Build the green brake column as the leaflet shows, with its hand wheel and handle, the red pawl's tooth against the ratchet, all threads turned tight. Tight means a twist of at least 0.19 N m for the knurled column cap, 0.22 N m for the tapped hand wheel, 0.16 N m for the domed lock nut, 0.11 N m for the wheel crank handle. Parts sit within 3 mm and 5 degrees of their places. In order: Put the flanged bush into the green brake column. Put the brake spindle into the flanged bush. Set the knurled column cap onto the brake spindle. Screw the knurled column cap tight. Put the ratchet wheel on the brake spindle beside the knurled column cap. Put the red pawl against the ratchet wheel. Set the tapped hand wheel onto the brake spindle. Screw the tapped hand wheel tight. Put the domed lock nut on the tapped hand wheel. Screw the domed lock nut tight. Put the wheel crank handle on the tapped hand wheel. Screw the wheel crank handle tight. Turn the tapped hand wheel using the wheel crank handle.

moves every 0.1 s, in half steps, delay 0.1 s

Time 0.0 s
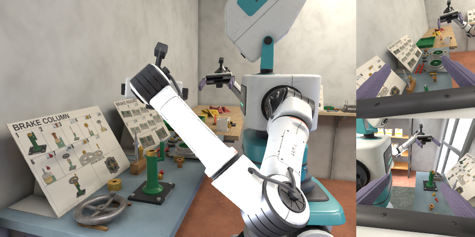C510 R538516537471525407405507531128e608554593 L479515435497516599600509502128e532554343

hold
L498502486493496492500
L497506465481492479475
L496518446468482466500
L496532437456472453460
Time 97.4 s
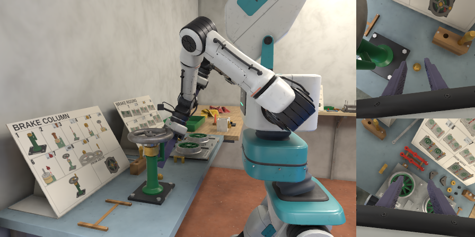C510 R504542547459591511487482598060e573503598 L475585474457589486469500595044e509474428

L500520500e486520502
L500540500e472538502
L500546500e474538507
L502542501e479534507
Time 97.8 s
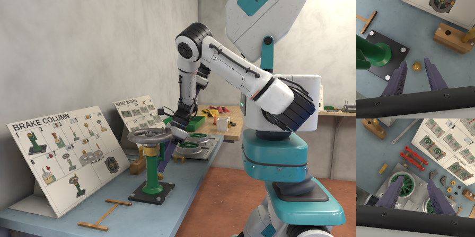C510 R504542547459591511487482598060e573503598 L475591474457589486469500595044e506478428

L502532501e480532504
L500522500500500500460e483526498
L497512501500500500460
L499506502500500500460
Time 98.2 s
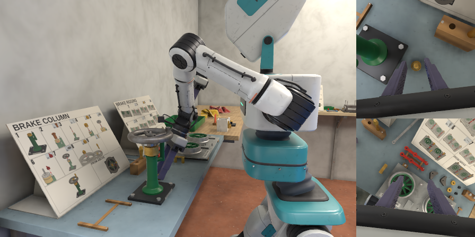C510 R504542547459591511487482598060e573503598 L475597474457589486469500595044e502485429

hold
L500500500500500500471
hold
L501500498
hold
L500500500
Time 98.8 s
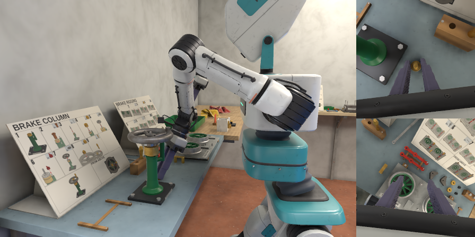C510 R504542547459591511487482598060e573503598 L475598474457589486469500595025e501486429

hold
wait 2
L500476500
L500446500
L501416498500502500500
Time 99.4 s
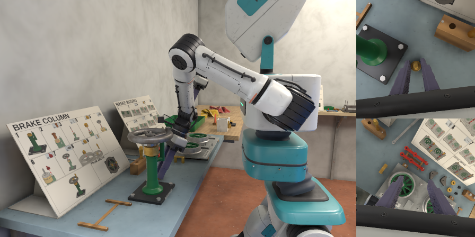C510 R504542547459591511487482598060e573503598 L475596474457589486469500595025e502485428

L503396499500504500500
L505384498500504500500
L507380495500504500500
L511380492498504499500
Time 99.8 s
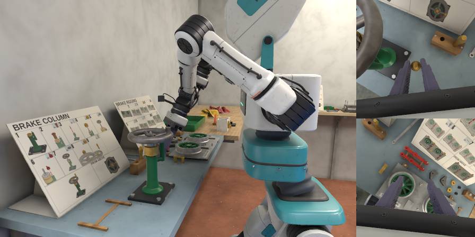C510 R504542547459591511487482598060e573503598 L476574474457589488472499596025e507474419

L513382493498504499500
L513382491500506500500e540460460
L515382488499506502500
L519382485499506502500
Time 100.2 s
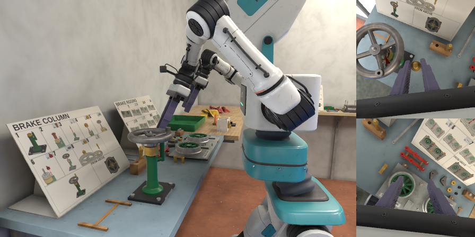C510 R504542547459591511487482598060e573503598 L478547472456589489476500597025e515464408

L522384484498506499500
L523386480498506499500
L523388476500506500500
L525392468500506500500
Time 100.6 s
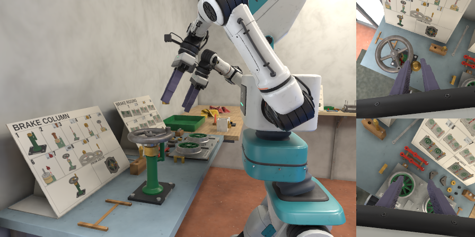C510 R504542547459591511487482598060e573503598 L483521468456589491481500598025e523459400

L526404462500506500500
L520440456
L510482454500502500500e517500457
L494532454498504499500
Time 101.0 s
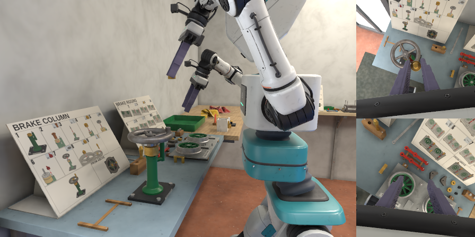C510 R504542547459591511487482598060e573503598 L489501460455589494485499599025e529456391

L481572457498504499500
L473600464500504500500
L470608471500506500500
L471602478
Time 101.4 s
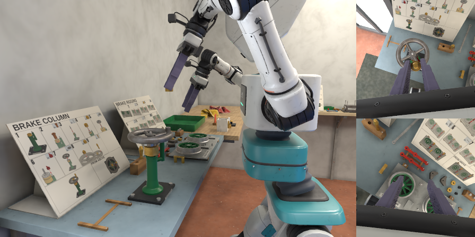C510 R504542547459591511487482598060e573503598 L485515451455589495488500599025e526461380

L474592485500504500500e478526482
L479574489
L485556490
L492532494
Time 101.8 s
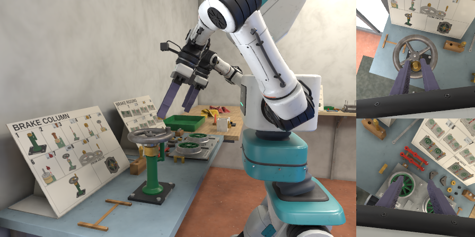C510 R504542547459591511487482598060e573503598 L479535447455589496491500600025e520467376

hold
hold
hold
L485500499
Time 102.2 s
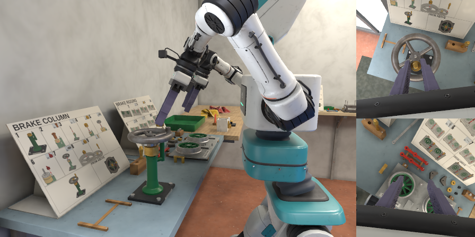C510 R504542547459591511487482598060e573503598 L478539446455589496491500600025e519469375

L470502498
L467508499
L470510498
L480514499
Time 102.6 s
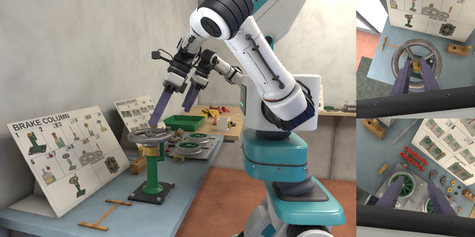C510 R504542547459591511487482598060e573503598 L472541446455589496491500600025e517471375

L492518498
L498518499
L500514500
L500508500
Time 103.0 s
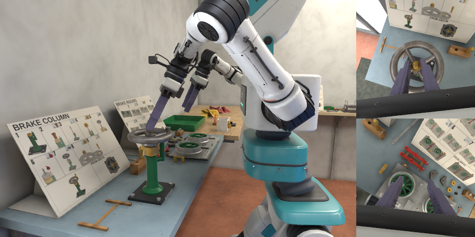C510 R504542547459591511487482598060e573503598 L471544446455589496491500600025e515472376

hold
hold
L500502500500500500510
hold
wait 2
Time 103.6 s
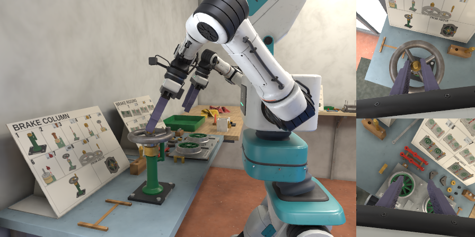C510 R504542547459591511487482598060e573503598 L471545446455589496491500600033e515472376

hold
hold
L500498500501502494500
L502496501502502483500
L502496501503500472500
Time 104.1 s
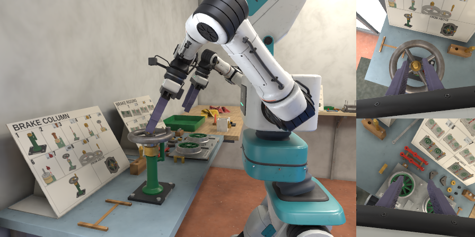C510 R504542547459591511487482598060e573503598 L471545446456590496492500600035e515473375

L503500499504498466500
L504502500503500463500
L506506501503500463500
L504508502503500468500
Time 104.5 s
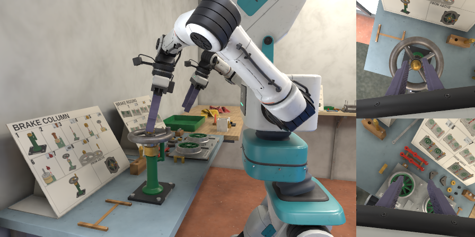C510 R504542547459591511487482598060e573503598 L471545446479598498492500600035e511477376

L502510501502500474500e484512514
L502508501502500483500
hold
hold
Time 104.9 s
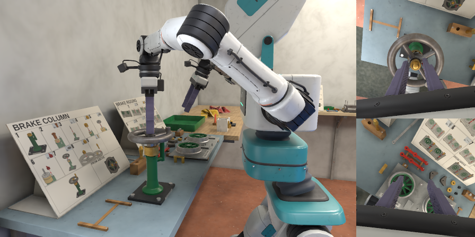C510 R504542547459591511487482598060e573503598 L472546446500600500491500600035e507480379

hold
L500500500500500500465
hold
hold
hold
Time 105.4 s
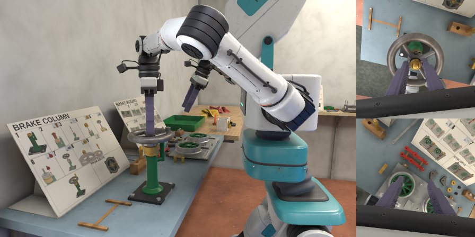C510 R504542547459591511487482598060e573503598 L472546446500600500491500600035e507480379

hold
hold
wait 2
L500500500500550500500
L500500500500598500500
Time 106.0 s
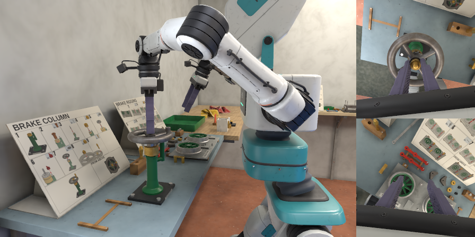C510 R504542547459591511487482598060e573503598 L472546446500600500491500600025e507480379

L500500500500614500500
L500502500500614500500e488520496
L500502500500614500500
L500502500500616500500
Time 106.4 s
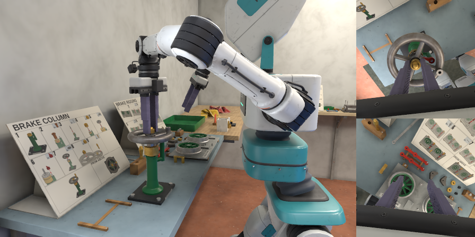C510 R504542547459591511487482598060e573503598 L472546446500600500566500575025e504485378

L500502500500616500500
L500502500500616500500e491516500
L500500500500616500500
L500500500500614500500
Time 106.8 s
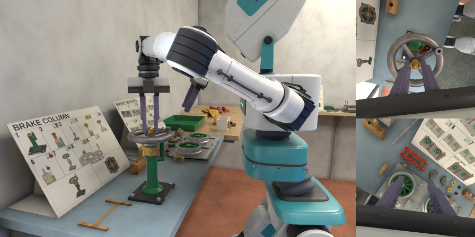C510 R504542547459591511487482598060e573503598 L472546446500600500600500496025e501490378

L500500500500614500500
L500500500500616500500e493516501
L500500500500616500500
L500500500500616500500
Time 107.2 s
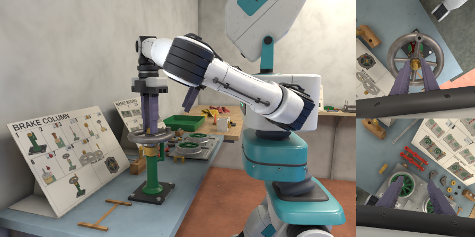C510 R504542547459591511487482598060e573503598 L472546446500600500561500421025e499494378

L500500500500616500500e495514502
L500500500500616500500
L500500500500614500500
L500500500500606500510
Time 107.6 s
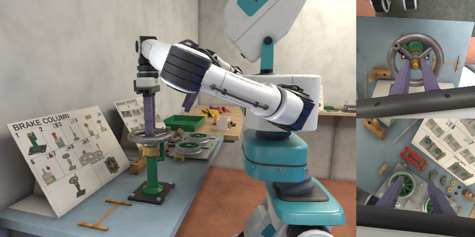C510 R504542547459591511487482598060e573503598 L472547446500600500477500403025e498498378

L500500500500566500508
L500500500500524500500
Le503492499
hold
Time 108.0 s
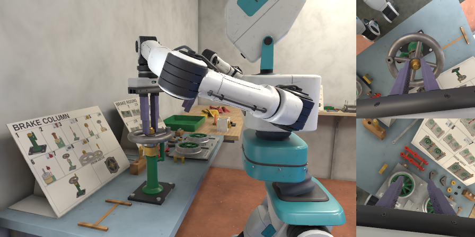C510 R504542547459591511487482598060e573503598 L472547446500600500432500427033e497500378

hold
L500502500500492500500
L500502500500452500500
L500500500500410500500
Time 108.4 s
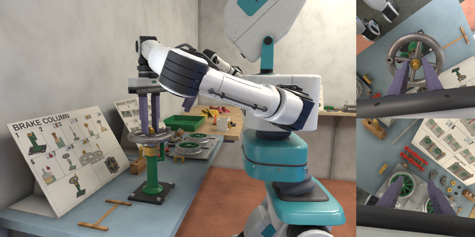C510 R504542547459591511487482598060e573503598 L472547446500600500434500425033e497499378

L500500500500390500500
L500500500500388500500e508480497
L500500500500388500500
L500498500500388500500
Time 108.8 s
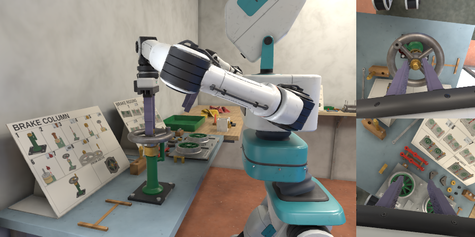C510 R504542547459591511487482598060e573503598 L472547446500600500504500400033e498497378

L500500500500388500500
L500500500500388500500e510480498
L500500500500388500500
L500498500500388500500
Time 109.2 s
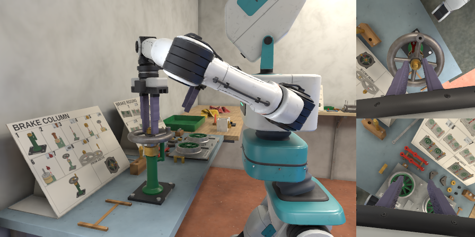C510 R504542547459591511487482598060e573503598 L472547446500600500578500438033e500493378

L500500500500388500500
L500500500502388501500e512478499
L500500500500388500500
L500500500500388500500
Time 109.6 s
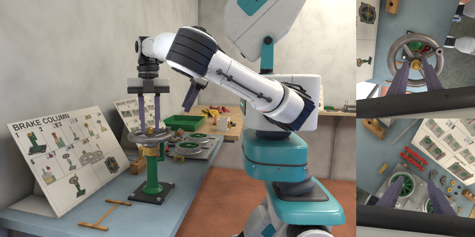C510 R504542547459591511487482598060e573503598 L472547446500600500598500519033e502489378

L500500500500388500500
L500500500499388502500e514474503
L500500500499388502500
L500500500500388500500
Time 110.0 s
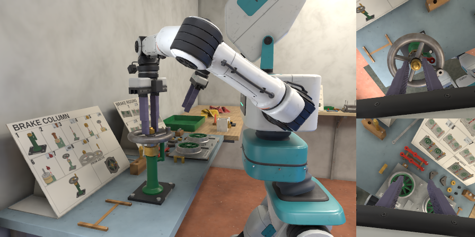C510 R504542547459591511487482598060e573503598 L472547446500600500550500587033e504484378

L500500500500388500500e515476505
L500500500500388500500
L502498501500388500500
L500498500500388500500
